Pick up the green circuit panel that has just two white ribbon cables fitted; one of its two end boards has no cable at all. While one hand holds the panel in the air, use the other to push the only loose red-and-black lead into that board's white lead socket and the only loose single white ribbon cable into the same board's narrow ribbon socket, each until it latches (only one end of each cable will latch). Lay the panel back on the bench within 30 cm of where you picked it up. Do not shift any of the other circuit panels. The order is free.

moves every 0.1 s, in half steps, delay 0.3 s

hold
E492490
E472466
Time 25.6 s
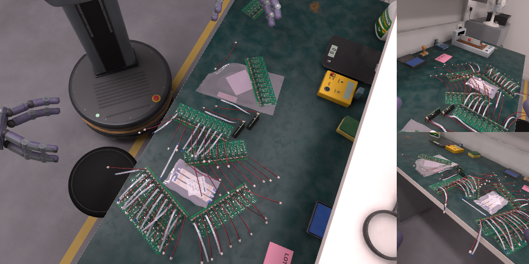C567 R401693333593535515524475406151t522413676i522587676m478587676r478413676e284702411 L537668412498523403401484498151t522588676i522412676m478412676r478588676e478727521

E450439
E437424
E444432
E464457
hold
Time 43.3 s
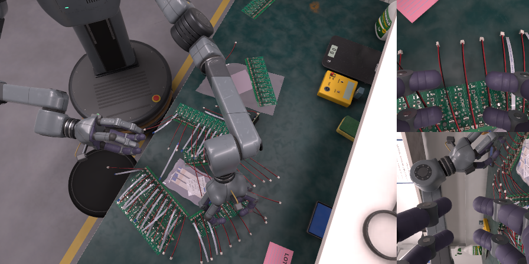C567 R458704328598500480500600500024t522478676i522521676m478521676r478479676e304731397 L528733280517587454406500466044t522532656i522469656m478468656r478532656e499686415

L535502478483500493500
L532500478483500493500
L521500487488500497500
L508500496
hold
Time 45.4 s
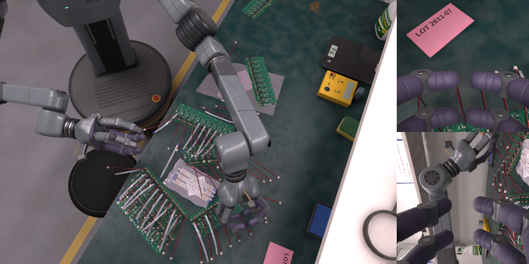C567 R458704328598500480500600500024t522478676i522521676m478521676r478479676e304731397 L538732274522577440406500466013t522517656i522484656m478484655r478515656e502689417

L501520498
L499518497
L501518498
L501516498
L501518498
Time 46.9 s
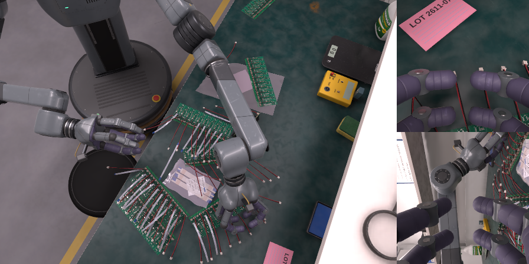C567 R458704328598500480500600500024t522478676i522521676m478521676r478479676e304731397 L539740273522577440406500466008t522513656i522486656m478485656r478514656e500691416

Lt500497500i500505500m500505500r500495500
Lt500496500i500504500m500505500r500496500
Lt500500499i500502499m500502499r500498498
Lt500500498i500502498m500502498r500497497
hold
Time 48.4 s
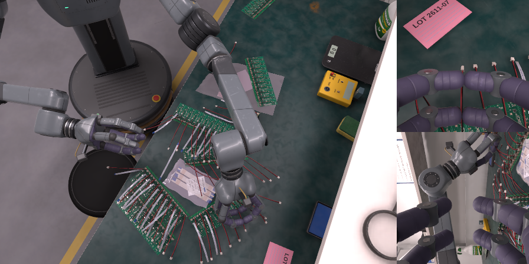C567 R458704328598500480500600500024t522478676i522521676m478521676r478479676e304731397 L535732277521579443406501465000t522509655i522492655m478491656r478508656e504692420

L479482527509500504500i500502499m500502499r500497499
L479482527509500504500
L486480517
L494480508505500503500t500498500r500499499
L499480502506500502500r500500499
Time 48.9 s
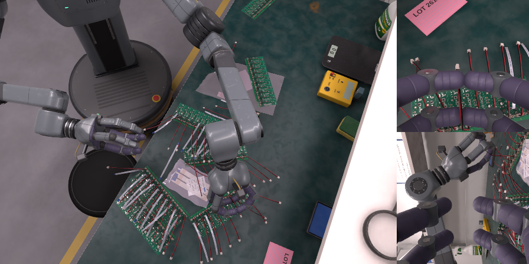C567 R458704328598500480500600500024t522478676i522521676m478521676r478479676e304731397 L529726285519583448406500466000t522509655i522493655m478492655r478506655e508693423

L499478497504500501500m500500499
L501476496503500502500
L502476497503500502500
L503476495504500501500r500501500
L502480497
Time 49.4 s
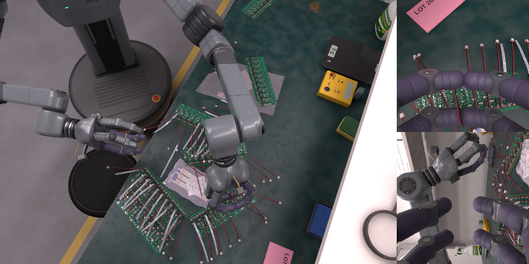C567 R458704328598500480500600500024t522478676i522521676m478521676r478479676e304731397 L528721286518586452406500466000t522508656i522492655m478492655r478507654e506688421

L499486497m500499500
hold
hold
Lm500501500
hold
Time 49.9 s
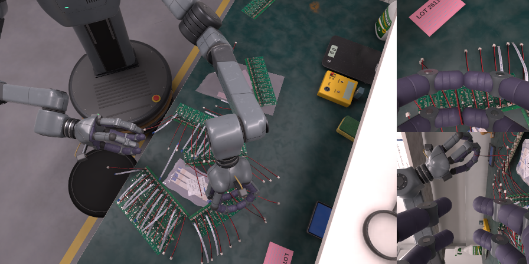C567 R458704328598500480500600500024t522478676i522521676m478521676r478479676e304731397 L529717285517587453406500466000t522508656i522492655m478491655r478508655e504684418

Lt500499499r500499500
R500500500498500499500
R503500499494500501500
R503502499493500503500 Lm500501499r500498499
R504500501491500503500 Lm500502499
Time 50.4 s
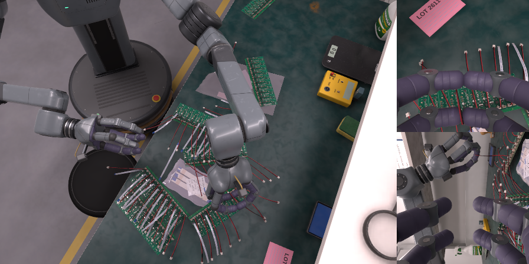C567 R458704328598500480500600499024t522478676i522521676m478521676r478479676e304731397 L529717285518587453406500466000t522509656i522492655m478491655r478508655e504684418

R504502501488500504500
R504502501487500505500e507502497
R506502499484498506500
R508502498481498506500
R508504498480498508500e509502497
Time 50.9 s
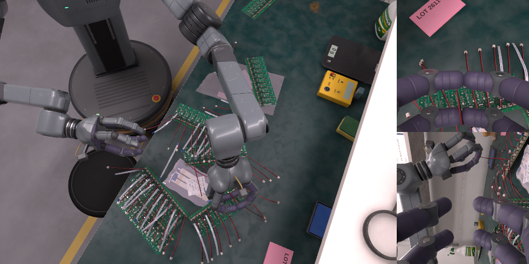C567 R459705328598502480496599489024t522478676i522521676m478521676r478479676e305731396 L529717285518587453406500466000t522509655i522492655m478491655r478507655e504684418

R509504501477498509500
R510504500474498509500
R511504498472498510500e510498492
R511506498470498511500e512502493
R513504499469498510500e511500491
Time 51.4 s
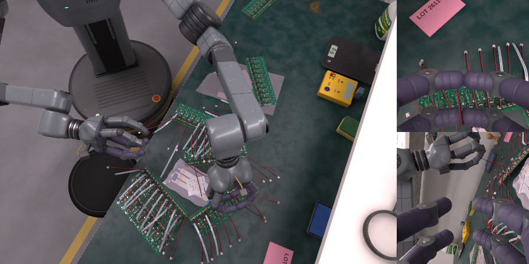C567 R462706328598505481489594468024t522478676i522521676m478521676r478479676e307730394 L529717285518587453406501466000t522509655i522492655m478491655r478507655e504684418

R513504499466496511500e511496491
R513506499464496514500e514496490 Lm500501500
R514506497463496516500e512494489
R514506497461494515500e513494487
R514506497459492513500e513494487 Lm500501499r500499499
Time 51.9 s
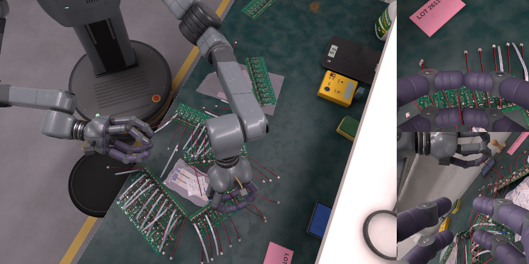C567 R465708327598510482481578440024t522478676i522521676m478521676r478479676e310730391 L529717285518587453406500466000t522509655i522492655m478491655r478507655e504684418

R517506497457492514500e515494489
R517506497455494516500e515494489
R517506497454492517500e516494487
R517508497453490519500e516494487
R515506496452490518500e516492487
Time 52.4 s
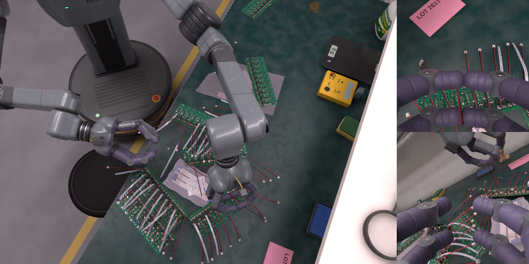C567 R470710326597517482477544413024t522478676i522521676m478521676r478479676e314728388 L529717285518587453406501466000t522509655i522492655m478491655r478507655e504684418

R515506496450490517500e515490489
R517506497449488518500e516490487 L499498502
R518506495448486520500e519490486
R516506494448486520500e519490486
R516506494447486522500e517488485 Lr500500499
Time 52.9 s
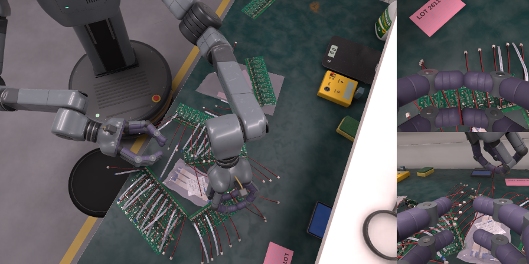C567 R474712325595525482483495402024t522478676i522521676m478521676r478479676e319725384 L528717285518587453406501466000t522509655i522492655m478491655r478507655e504684418

R515506493445484520500e517488485 Lm500500499r500500499
R516504494445482520500e519488486 Lr500500499
R515504493444482522500e519486486 Lr500499500
R515506493445482523500e519486486
R515504493445482523500e519486486 Lm500501500
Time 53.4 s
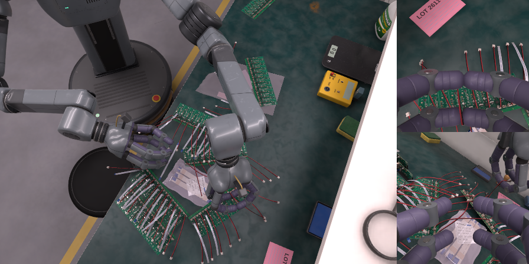C567 R479714323592534481504444417024t522478676i522521676m478521676r478479676e324722380 L529717285518587453406500466000t522509655i522492655m478491654r478508654e505684418

R513502492444480525500e519484486
R511502491444478525500e521484487
R513502492444478525500e520484489
R511502491444478525500e518482488
R510500490446476526500e518482488
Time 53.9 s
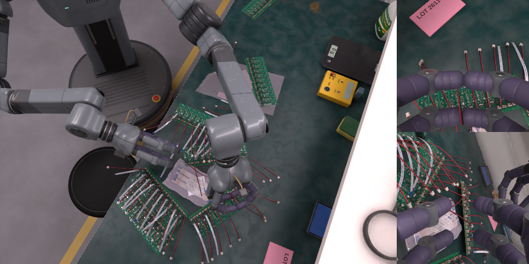C567 R482716321587544477533414461024t522478676i522521676m478521676r478479676e329718376 L529717285518587453406501466000t522509655i522492655m478491655r478508655e504684418

R510498490448476527500e521482487
R511498488448476527500e521480487
R510498490448476527500e520482489
R508496488449476528500e518484491
R506496487449476528500e518482491 Lm500502500r500498500
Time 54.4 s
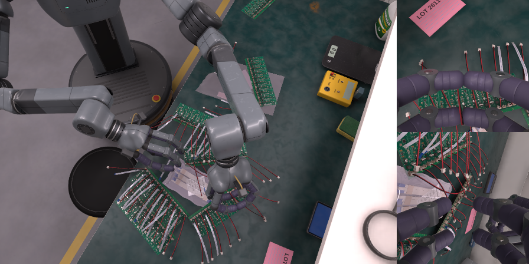C567 R485716317581552472557420517024t522478676i522521676m478521676r478479676e335713373 L529717285518587453406501466000t522509655i522492655m478491655r478508655e505684418

R506494487452474528500e518480491
R505494486454476529500e517482492
R506492487454476529500e517482492
R505492489455476530500e517480492 Lm500501499r500499499
R502490487455476530500e517480492
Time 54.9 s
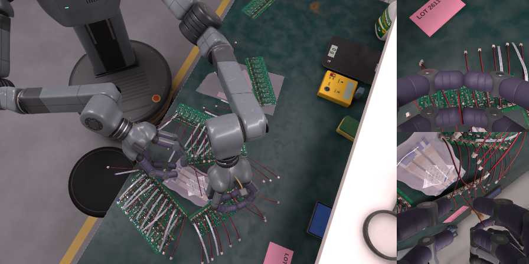C567 R487715313574557464564457563024t522478676i522521676m478521676r478479676e340708371 L529717285518587453406501466000t522509655i522492655m478491655r478507655e505684418

R502492487458476529500e515482493
R503490488461478529500e516482494 Li500501499
R503490488461478529500e516482494 Lt500500499
R501488488464478528500e513482495 Lm500500499r500500499
R499488487465480530500e512484496 Li500502499
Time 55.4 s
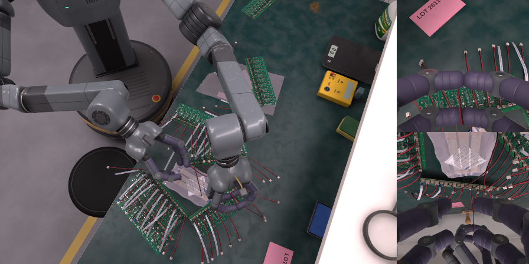C567 R488713309566561456552506585024t522478676i522521676m478521676r478479676e344702369 L529717285518587453406501466000t522509655i522492655m478491655r478507655e505684418

R501486488466480528500e515482496
R501486488469480527500e512484496 Lt500499500
R500486490469482527500e512484496
R500488490470484526500e511488498 Lt500498500m500501500
R500486490473484525500e511486498 Lr500499500
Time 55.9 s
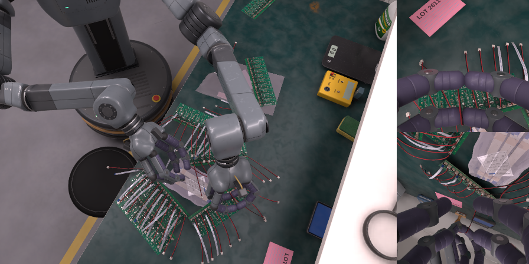C567 R488710306559562448527546585024t522478676i522521676m478521676r478479676e348697367 L529717285518587453406500466000t522509655i522493655m478491655r478508655e505684418

R500488490476484525500e511486498
R498488492478486521500e509486497
R498488492478488521500e507484497
R498488492481488521500e508488498
R498488492482490519500e507492500
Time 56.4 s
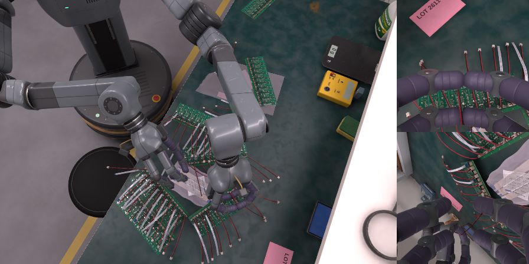C567 R487707303553561441500569572024t522478676i522522676m478521676r478479676e351693367 L529717285518587453406500466000t522509656i522492655m478491655r478508655e504684418

R499488494483490518500e507494500
R499490497487490515500
R498492496488492514500
R499492494488494514500
R501492496490494510500e507496500 Lm500502499r500498499
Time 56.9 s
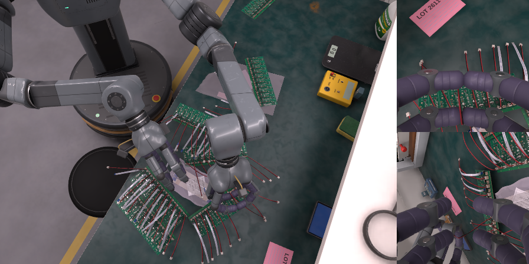C567 R487704300548560436480578559024t522478676i522522676m478521676r478479676e353691366 L529717285518587453406500466000t522509656i522492655m478491655r478508655e504684418

R499492497492496509500e503504502
R497496498493496507500
R498496499497498505500
R498498499498498503500
R500498500 Lm500501499r500499499
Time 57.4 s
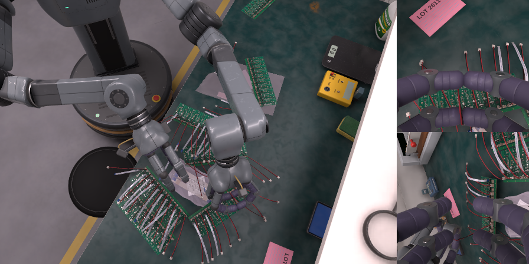C567 R487702299546559434469581551024t522478676i522522676m478521676r478479676e354689366 L529717285518587453406500466000t522509656i522492655m478491655r478507655e505684418

hold
hold
Lr500500499
Lm500500499
R505508496t500494500i500506500m500506500r500494500 L500496500
R521524487 L501492498502500501500
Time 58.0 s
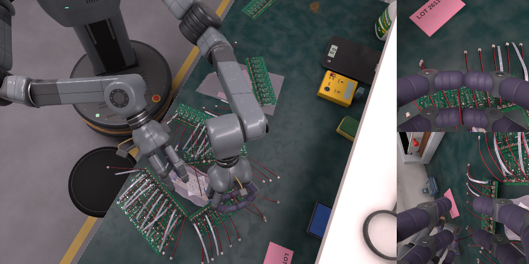C567 R487701299546559433467581549024t522478676i522522676m478521676r478479676e354688366 L529717285518587453406500466000t522509656i522492655m478492655r478507655e505684418

R536536483 L501488498
R541540482 L501488498m500501500r500499500
R540540481 L503488499
R538540480498498499500 L500484500
R535540480 L498484499502500501500
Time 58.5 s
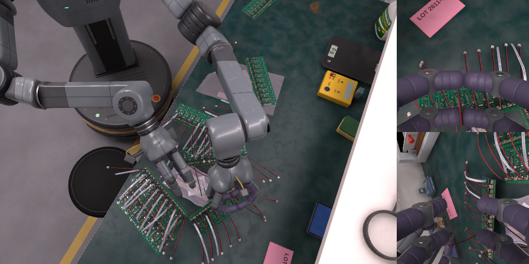C567 R493708296545559434467581549036t522473676i522527676m478527676r478473676e361690368 L529715284517587454406500465000t522509656i522492655m478491654r478507654e504682417

R531540483 L499488497t500499499
R527538485 L498490499
R520536485 L497492501
R510534485r500497501 L499496502501500498500r500501500
R509536487
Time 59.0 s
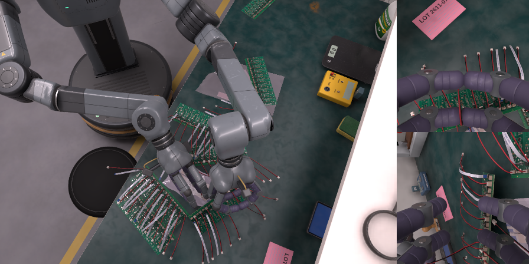C567 R503720290546559434467581549036t522472676i522527676m478527676r478474675e371693371 L529711284516588455406500465000t522509655i522492655m478491655r478507654e502679416

R508530488r500499500 L500500500
R505516493
hold
Lr500499500
hold
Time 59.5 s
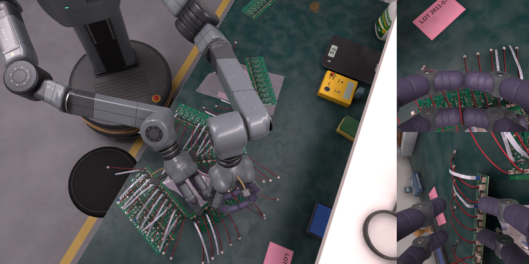C567 R505728287546559434467581548036t522472676i522527676m478527676r478472676e376695373 L529711284517588455406501465000t522509655i522492655m478491655r478508655e502678416

hold
R495510504502500497500
R493520507505498493500 Lr500499499
R492526504504498491500
R496524502503500492500 Lr500498499
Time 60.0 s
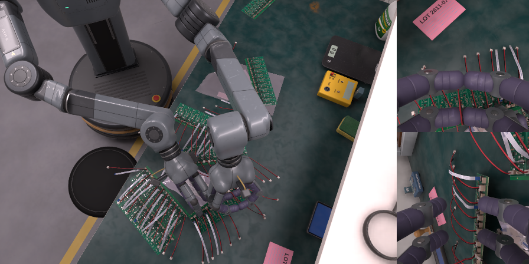C567 R505728287547559434467581549036t522472676i522527676m478527676r478472676e375695373 L529711284517588455406501465000t522509655i522492655m478491655r478508655e502678416

R502522494502500497500
R509518487
R512518486
R513516487
R507510493
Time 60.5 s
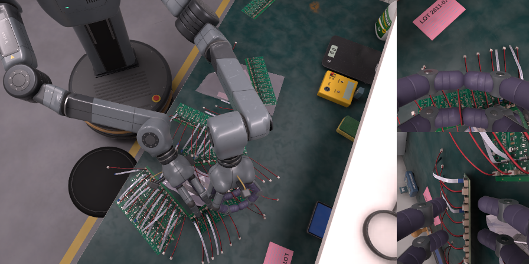C567 R505735286550558436471581551036t522472676i522527676m478527676r478472676e374699374 L529711284517588455406501465000t522509655i522492655m478491655r478507655e502678416

R501502498
Lr500499500
hold
Rt500504500i500496500m500497500r500504500
Rt500505500i500495500m500496500r500505500
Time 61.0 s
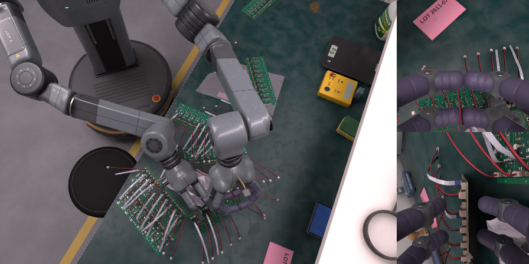C567 R507738285550558436471581551036t522472676i522527676m478527676r478472676e377699375 L529711284517588455406501465000t522509655i522492655m478491655r478507655e502678416

Rt500505500m500496500
Rt500505500i500495500m500496500r500505500
Rt500505500i500495500m500496500r500505500 Lr500500499
Rt500505500i500495500m500496500r500505500
Rt500505500i500495500m500496500r500505500
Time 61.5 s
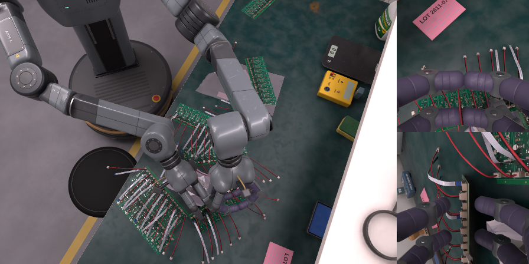C567 R507738284550558436471581551025t522478676i522522676m478523676r478477676e377700375 L529711284517588455406501465000t522509655i522492655m478491655r478507655e502678416

Rt500505500i500495500m500496500r500505500
Rt500505500i500495500m500496500r500505500
Rt500505500i500495500m500496500r500505500
Rt500505500i500495500m500496500r500505500 Lr500499500
Rt500505500i500495500m500496500r500505500
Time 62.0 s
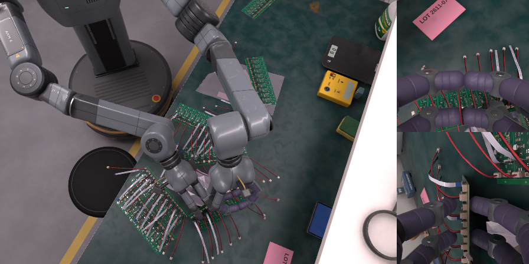C567 R507738285550558436471581551010t522486676i522515676m478517676r478484676e377700375 L529711284517588455406501465000t522509655i522492655m478491655r478508655e502678416

Rt500501500i500499500m500496500r500505500
Rt500499500m500495500r500505500
Rt500505498i500493497m500495498r500505498
Rt500514494i500482492m500485493r500515492 Lr500499499
Rt500521490i500472486m500475486r500526485
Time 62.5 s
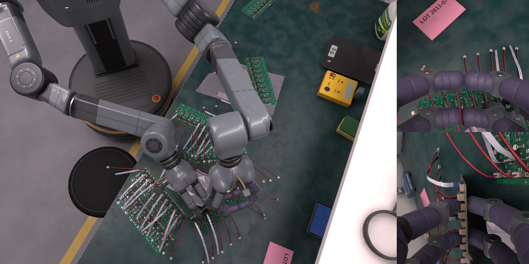C567 R507738285550558436471581551004t522489676i522512677m478513676r478490677e377700375 L529711284517588455406501465000t522509655i522492655m478491655r478508655e502678416

Rt500521489i500470484m500472485r500528484
Rr500527485
Rm500474486
Rr500526485
hold
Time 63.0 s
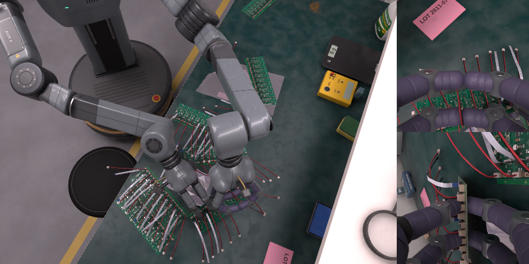C567 R507738285550558436471581551000t522492675i522510675m478510674r478493675e377700375 L529711284517588455406501465000t522509655i522492655m478491655r478507654e502678416

hold
Rt500530481i500458471m500461474r500540472 Lt500501500i500500499m500498500r500502500
Rt500540471i500446456m500449460r500551457 Lt500508501i500492500m500491501r500510501
Rt500540471i500445455m500448459r500552456 Lt500516503i500483501m500482502r500519502
Ri500445454m500448458 Lt500517501i500481501m500482501r500520501
hold
